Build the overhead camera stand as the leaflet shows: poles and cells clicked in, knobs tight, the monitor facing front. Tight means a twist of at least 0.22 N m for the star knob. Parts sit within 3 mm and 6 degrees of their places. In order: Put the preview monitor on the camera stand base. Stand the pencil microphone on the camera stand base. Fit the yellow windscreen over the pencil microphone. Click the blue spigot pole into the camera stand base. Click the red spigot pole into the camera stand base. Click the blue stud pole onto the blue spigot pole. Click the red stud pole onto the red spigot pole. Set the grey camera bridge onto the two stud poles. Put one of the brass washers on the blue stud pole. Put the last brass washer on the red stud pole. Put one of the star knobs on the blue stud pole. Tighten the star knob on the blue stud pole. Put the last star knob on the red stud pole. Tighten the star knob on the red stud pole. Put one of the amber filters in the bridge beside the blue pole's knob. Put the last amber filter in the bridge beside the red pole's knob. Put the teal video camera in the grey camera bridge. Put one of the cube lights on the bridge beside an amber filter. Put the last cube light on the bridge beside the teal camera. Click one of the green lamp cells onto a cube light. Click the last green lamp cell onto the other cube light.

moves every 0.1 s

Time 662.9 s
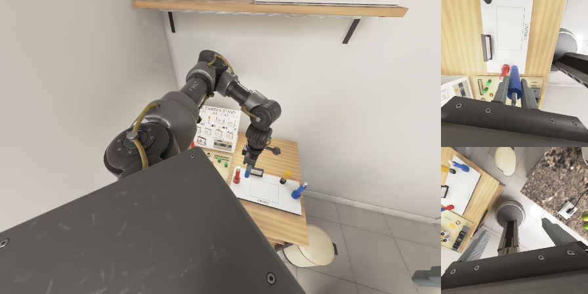C549 R585579238500600500554500416110e617499185 L536647346499600500454500411024e491553381 E558549

L555497486500512499500
L555496488499512499500
L555495490500512499500
L556494492500512500500
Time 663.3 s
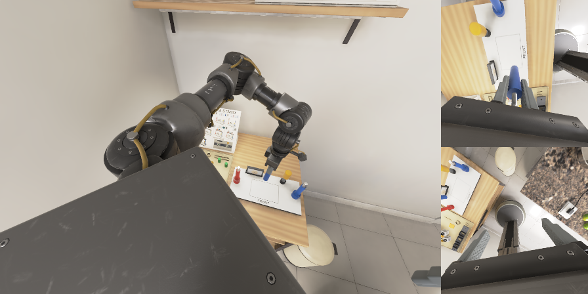C549 R585579237500600500554500416110e617499185 L559646342500600500440500420024e511552373 E558549

L557493494500511500500
L557493494500511499500
L556494494501511499500
L556494494501512499500
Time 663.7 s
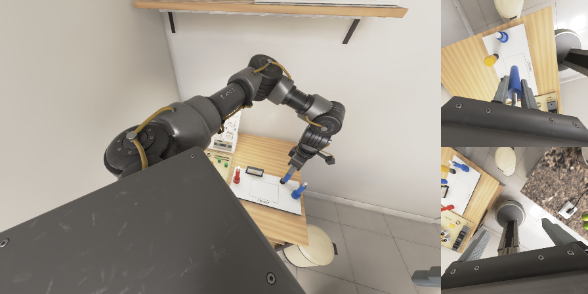C549 R585579238500600500554500416110e617499185 L583644340500600500428500431024e529550362 E558549

L555494494500512500500
L551494495500510500500
L545497495501509499500
L531504497501506499500
